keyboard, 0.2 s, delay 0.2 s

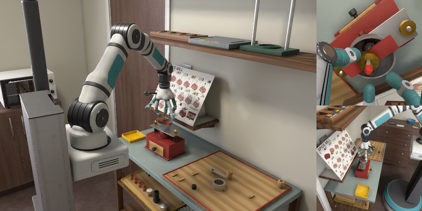R 33 582 1485, 0 100 0, 76 0 64, 48, tips 0 -32 147, 111 -36 131, 19 26 146, -19 26 147, -113 -36 129. Camera 818, 0 34 94, 100 0 0

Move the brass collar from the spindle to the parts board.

> f8 x1
